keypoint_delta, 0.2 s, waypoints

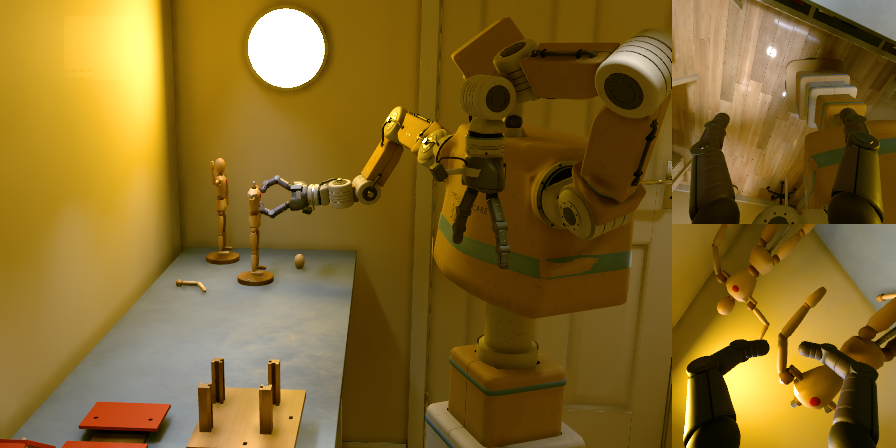R -213 441 2088, -98 9 19, -8 68 -73, 30, tips 0 -24 130, 0 23 131. L 230 324 1167, 0 100 0, -31 0 95, 126, tips 0 75 146, 0 -74 147. Base. Camera 660, 0 24 97, 100 -1 0

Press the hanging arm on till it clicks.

R511499498501503497501497504t500500500i500500500
